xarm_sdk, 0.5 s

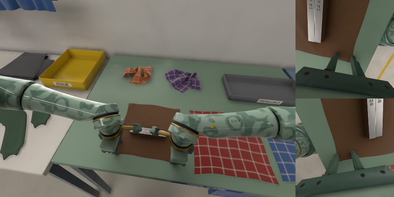R 335 -63 873, 1 -1 -100, 100 -2 1, 38. L 340 160 873, 1 0 -100, -100 2 -1, 38. Base. Head 8 48. Camera 131 11 1409, 66 9 -74, 14 -99 0
right.set_servo_cartesian([334.8, -62.6, 873.2, 179.7, 0.3, 88.8])
right.set_gripper_position(291)
left.set_servo_cartesian([339.9, 159.7, 873.3, -179.6, 0.2, -90.9])
left.set_gripper_position(291)
base.move(0.0, 0.0, 0.0)
head.move(8.0, 48.0)

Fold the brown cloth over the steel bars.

right.set_servo_cartesian([343.2, -63.3, 870.8, 179.4, 0.2, 88.9])
right.set_gripper_position(141)
left.set_servo_cartesian([348.4, 159.5, 871.8, -179.7, 0.2, -90.9])
left.set_gripper_position(141)
